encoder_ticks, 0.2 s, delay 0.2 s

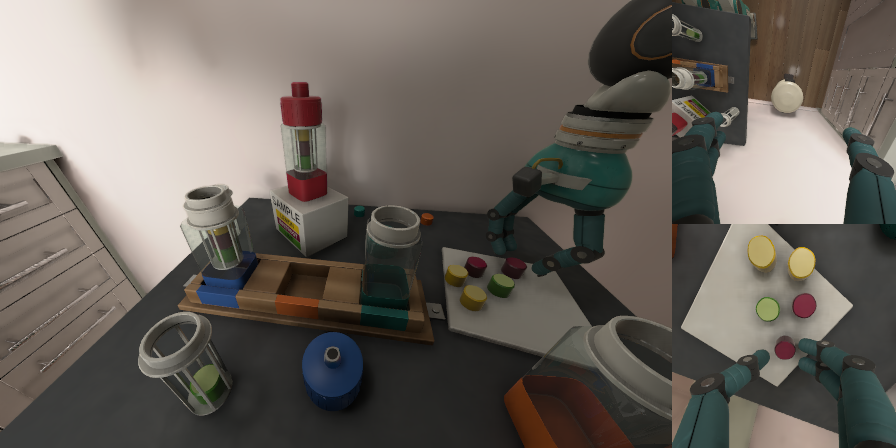R joints 76 64 -78 102 84 -74 29, 453 -242 48, 0 0 -100, 90 43 0, 31, tips 0 -25 146, 12 24 147, -12 24 147. L joints 88 90 -59 92 104 -104 -64, 439 421 317, 1 0 -100, -1 100 0, 126, tips 0 75 145, 12 -74 147, -12 -74 147. Torso joints 480. Base. Head 4 33. Camera 197 6 254, 84 5 -55, 6 -100 0
2917,2779,1158,3211,3007,1203,2383,31,0,-25,146,12,24,147,-12,24,147,3047,3067,1382,3094,3227,863,1323,126,0,75,145,12,-74,147,-12,-74,147,480,0,0,2048,2089,2424

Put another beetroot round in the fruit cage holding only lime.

2902,2768,1152,3200,2991,1218,2384,17,0,-17,146,12,15,147,-12,16,147,3047,3068,1382,3094,3227,863,1323,126,0,75,145,12,-74,147,-12,-74,147,480,0,0,2048,2089,2424
